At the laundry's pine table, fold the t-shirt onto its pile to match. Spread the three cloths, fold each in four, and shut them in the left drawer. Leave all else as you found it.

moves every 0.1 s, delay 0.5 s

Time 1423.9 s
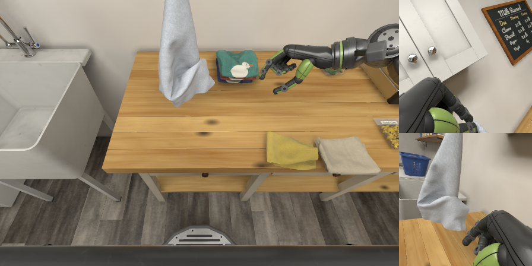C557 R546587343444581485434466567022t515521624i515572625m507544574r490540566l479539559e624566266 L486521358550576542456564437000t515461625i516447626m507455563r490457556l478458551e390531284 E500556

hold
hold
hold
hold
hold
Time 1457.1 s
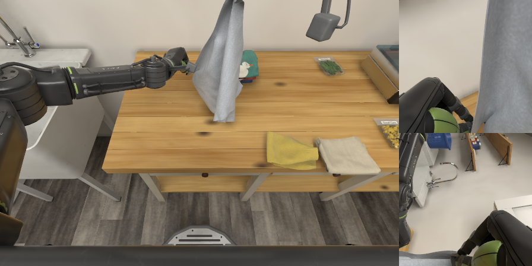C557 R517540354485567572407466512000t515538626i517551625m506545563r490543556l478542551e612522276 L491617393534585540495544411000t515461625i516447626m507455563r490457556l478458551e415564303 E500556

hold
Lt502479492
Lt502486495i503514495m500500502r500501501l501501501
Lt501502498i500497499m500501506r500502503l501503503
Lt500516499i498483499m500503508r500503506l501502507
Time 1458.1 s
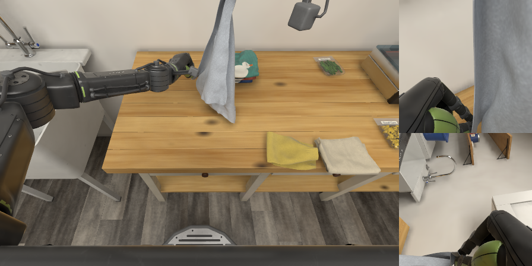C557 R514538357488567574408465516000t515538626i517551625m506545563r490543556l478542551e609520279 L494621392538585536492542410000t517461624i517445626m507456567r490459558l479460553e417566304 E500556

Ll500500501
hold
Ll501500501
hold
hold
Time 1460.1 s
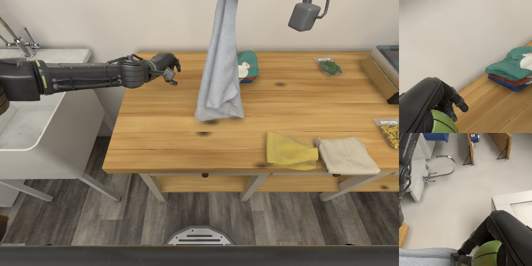C557 R514538357488566574407465516000t515538626i517551625m506545563r490543556l478542551e609520279 L477618386529590531474539412024t515480624i515426625m506456574r490460566l479461559e405553299 E500556

L501495473507509514500
L501495472508509514500
L501495471508509515500e497496497
L502495469507509515500e496499497
L504495468507510514500e496501497
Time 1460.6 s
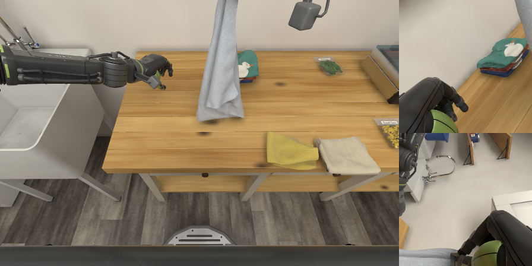C557 R514538357488567574407466516000t515538626i517551625m506545563r490543556l478542551e609520279 L471615376518594530454535418024t515480624i515426625m506456574r490460566l479461559e400541295 E500556

L504495467508510514500e495504497
L505495467507509514500e496506498
L505495469506508513500
L505497473505507511500e502502502
L505497480504505507500e502504503
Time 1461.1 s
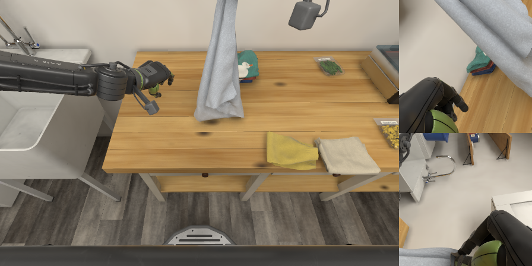C557 R514538357488566574407465516000t515538626i517551625m506545563r490543556l478542551e609520279 L470612362499591542433530432024t515480624i515426625m506456574r490460566l479461559e396537291 E500556

L503500486503503505500e503505504
R499501498 L501500492e502503503
hold
hold
hold
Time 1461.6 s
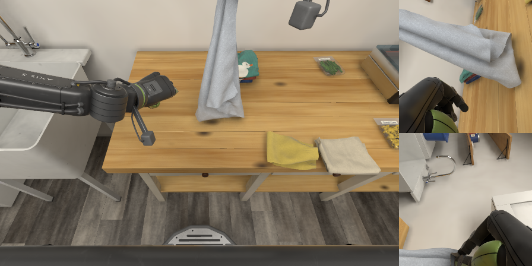C557 R514538357488566574407465516000t515538626i517551625m506545563r490543556l478542551e609520279 L472609347485583554417520448024t515480624i515426625m506456574r490460566l479461559e393537288 E500556

hold
hold
L501501499
hold
hold
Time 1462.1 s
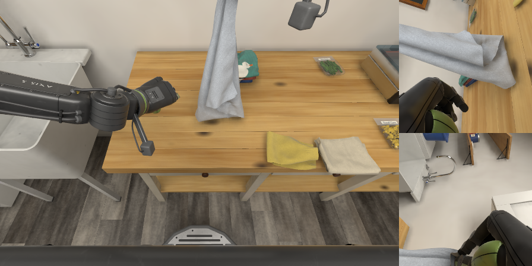C557 R514538357488567574407465516000t515538626i517551625m506545563r490543556l478542551e609520279 L473609343483581557415517450024t515480624i515426625m506456574r490460566l479461559e392539288 E500556

L500500499
hold
hold
R500496498500502501500 L500499497501500501500
R501491499500504502500 L500499496502501502500
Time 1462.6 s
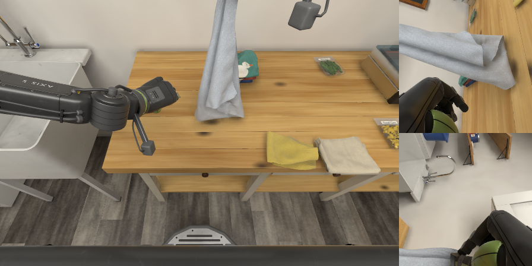C557 R514538357488566574407465516000t515538626i517551625m506545563r490543556l478542551e609520279 L473609344483581557415517450024t515480624i515426625m506456574r490460566l479461559e392539288 E500556

R502485499501506503500 L501499494503501503500
R502480499501507505500 L502498492504501503500
R502476500501509506500 L503498490505501504500
R503475501501511506500e491491503 L503498491506501505500
R503478501501511507500e490491504 L504498491506501506500
R502483501501511507500 L504498491506501506500
R502489502501511507500 L505498491506501504500
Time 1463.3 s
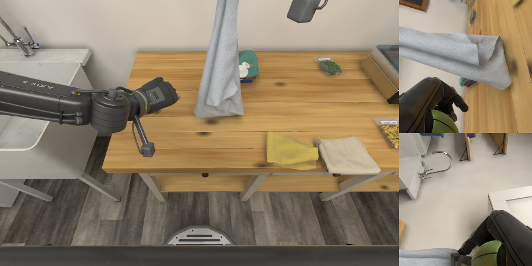C557 R515534358490566574409463521000t515538626i517551625m506545563r490543556l478542551e608519279 L473608343482579559414516451024t515480624i515426625m506456574r490460566l479461559e393539289 E500556

R502495502501512507500 L506499492505501503500
R502497502501512507500 L507499493504501503500
R501497501501512508500 L508499493503501503500
R502497502501512508500 L508498493503501503500
R502497502501512507500 L509498492504501503500
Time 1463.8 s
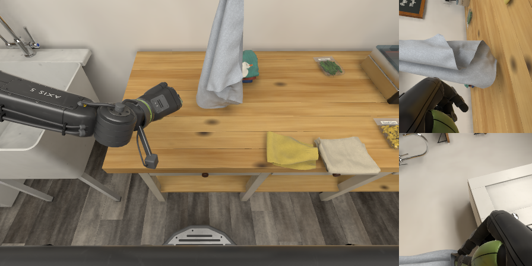C557 R517523359496564576420452536000t515538626i517551625m506545563r490543556l478542551e606515278 L475606339476570567412513455024t515480624i515426625m506456574r490460566l479461559e396539292 E500556

R501498502501512507500 L510499492504501503500
R501498502501512508500 L511500493503500503500e518500511
R501498502501512508500 L511499494503500503500e519499510
R501498502501512507500 L511499494504501503500e517500509
R501499501501512507500 L511499494504501503500
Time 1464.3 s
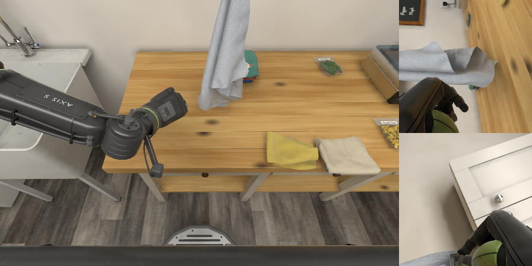C557 R518520361504563577437442551000t515538626i517551625m506545563r490543556l478542551e603514281 L478605336474564572410512457024t515480624i515426625m506456574r490460566l479461559e401540295 E500556

R501499501501512507500 L511499495503501503500
R501500501501512507500 L511499495503501503500
R501500501501512507500e482498510 L511499495504501503500
R502501501501512508500 L511500495504500503500
R502500501501512508500 L511499496503500503500
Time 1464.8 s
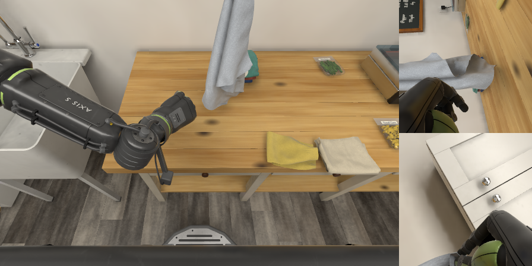C557 R519519363512564576458434562000t515538626i517551625m506545563r490543556l478542551e597513285 L484604333472558577409510459024t515480624i515426625m506456574r490460566l479461559e410540301 E500556

R502500500501512507500 L512499496503501503500
R501500500501512507500 L511499496504501503500
R501500501501512507500 L512499496504501503500
R501501501500512508500 L512499496503501503500
R502501500500512508500 L512499496503501503500
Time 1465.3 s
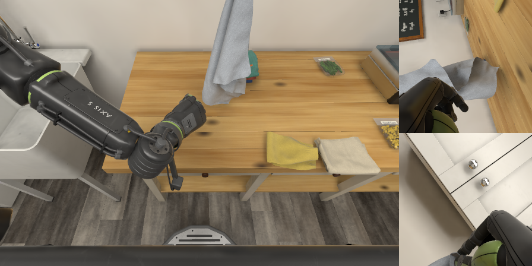C557 R520519365520565574482429568000t515538626i517551625m506545563r490543556l478542551e590511288 L490604332470551581408507461024t515480624i515426625m506456574r490460566l479461559e419542305 E500556

R502501499501512507500e480501508 L512499496504500503500
R501501499501512507500 L512499497504500503500e509510503
R500501499501512507500 L512499497503501502500e504512502
R499504499501509505500 L512498497503501502500e504510502
R499508499500505503500 L512498498503501503500e507510501
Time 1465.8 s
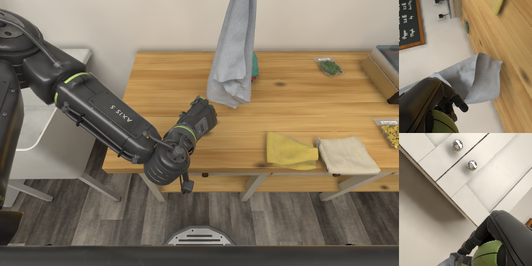C557 R522520366527567569507427568000t515538626i517551625m506545563r490543556l478542551e581510292 L496603331469544584407504463024t515480624i515426625m506456574r490460566l479461559e429543308 E500556

R500516498 L513499498503501503500e507510501
R501522498 L513499499503501502500e505509501
R501523498 L511499499502500501500
R500522499 L509498500502500501500
R499517498 L507499500
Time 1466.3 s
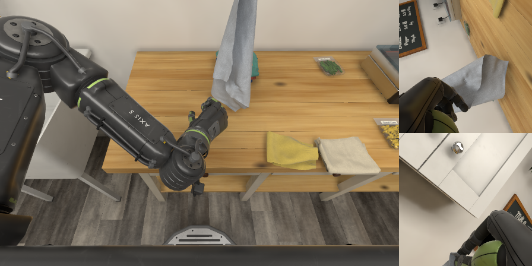C557 R522521367532570564530429563000t515538626i517551625m506545563r490543556l478542551e573509295 L502601330468537587407502464024t515480624i515426625m506456574r490460566l479461559e436547309 E500556

R499511498 L505500499501501501500
R499505498
L500500498
hold
hold
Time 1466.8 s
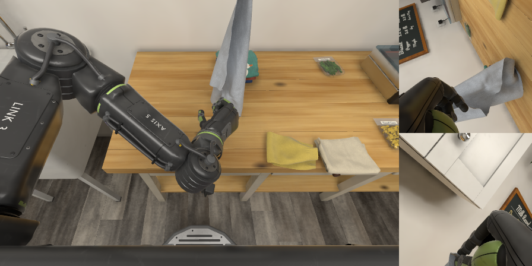C557 R522531367532571563532429563000t515538626i517551625m506545563r490543556l478542551e573514298 L508601330467532589406500465024t515480624i515426625m506456574r490460566l479461559e441551310 E500556

hold
hold
hold
hold
hold
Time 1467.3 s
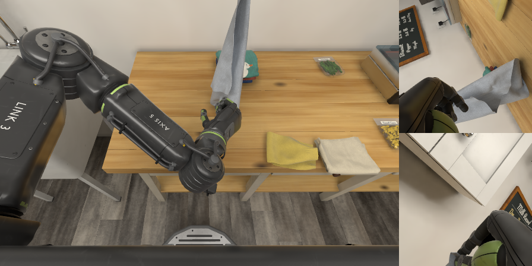C557 R522535367532571563532429563000t515538626i517551625m506545563r490543556l478542551e573515298 L510601330467531589406499466024t515480624i515426625m506456574r490460566l479461559e442551310 E500556

hold
R500500498
hold
hold
hold
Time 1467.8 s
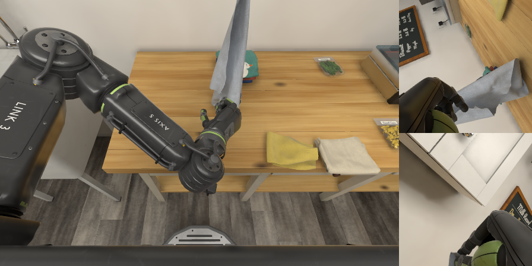C557 R522534367532571563532429563000t515538626i517551625m506545563r490543556l478542551e573515298 L510601330467531589406500466024t515480624i515426625m506456574r490460566l479461559e442551310 E500556

hold
hold
hold
hold
hold
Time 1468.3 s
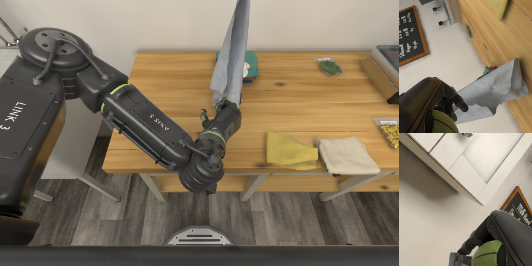C557 R522535367532571563532429563000t515538626i517551625m506545563r490543556l478542551e573515298 L510601330467531589406500466024t515480624i515426625m506456574r490460566l479461559e442551310 E500556

hold
hold
hold
hold
hold
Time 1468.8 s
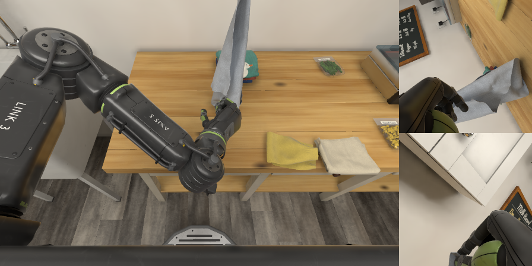C557 R522535367532571563532429563000t515538626i517551625m506545563r490543556l478542551e573515298 L510601330467531589406500466024t515480624i515426625m506456574r490460566l479461559e442551310 E500556

hold
hold
hold
hold
hold
hold
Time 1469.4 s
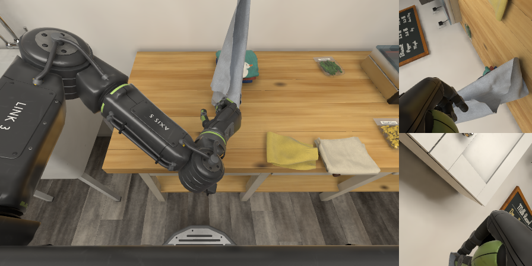C557 R522535367532571563532429563000t515538626i517551625m506545563r490543556l478542551e573515298 L510601330467531589406500466024t515480624i515426625m506456574r490460566l479461559e442551310 E500556

hold
hold
hold
hold
hold
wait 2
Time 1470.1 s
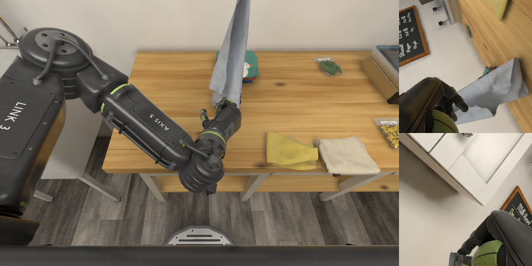C557 R522535367532571563532429563000t515538626i517551625m506545563r490543556l478542551e573515298 L510601330467531589406500466024t515480624i515426625m506456574r490460566l479461559e442551310 E500556

hold
L503500500t500498500i500502500
L507500502501500500500t500495499i500504499m500500499
L511500504t501486497i501513498m500500497r500500498l500500498
L514500506501500500500t500496500i500503500m500501500r500500499l500501500
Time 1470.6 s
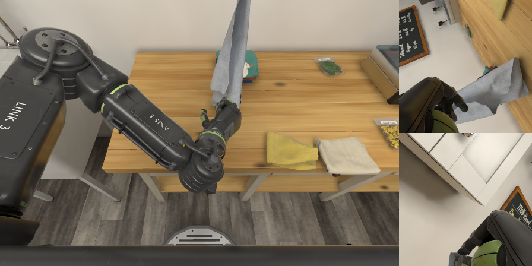C557 R522535367532571563532429563000t515538626i517551625m506545563r490543556l478542551e573515298 L510601330467531589406500466024t515480624i515426625m506456574r490460566l479461559e442551310 E500556

L516501508501500501500t500504501i500497501m500500501r500500501l500500501
L516501509501500501500r500500501l500500501
L514500510502500500500
L511500511502500500500e504498500
L509501512t500501500
L507501512501500500500
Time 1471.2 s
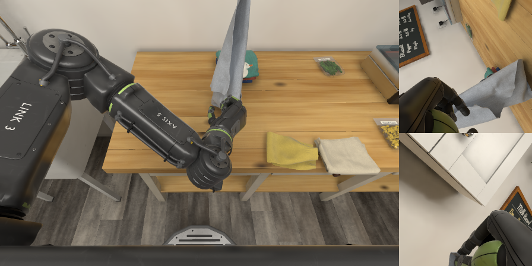C557 R522535367532571563532429563000t515538626i517551625m506545563r490543556l478542551e573515298 L514601333467530589406500466010t516470623i516435624m506457573r490460565l479461558e445552310 E500556

L504501512501500500500
L502501512
L500501512501500500500
L498502513
L495504514e490506501
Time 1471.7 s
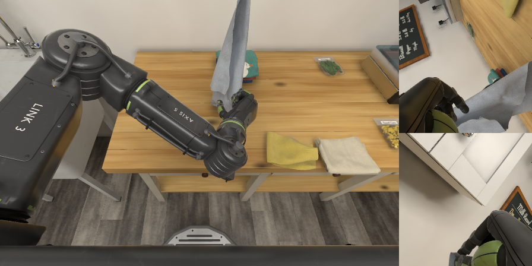C557 R522534367532571563532429563000t515538626i517551625m506545563r490543556l478542551e573515298 L521601340466528590406500465020t515477624i515429625m506456574r490460566l479461559e451552310 E500556

Re497503502 L493505515e485513500
L493505513e485514500
L492504511e487506500
L494504507
L496502504
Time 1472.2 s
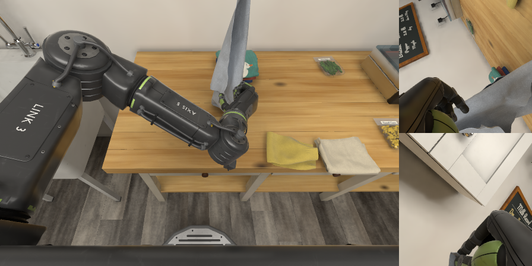C557 R522534367532571563532429563000t515538626i517551625m506545563r490543556l478542551e573515298 L522601346466526590406500465020t515478624i515429625m506456574r490460566l479461559e450552310 E500556

L498501501
hold
hold
hold
hold
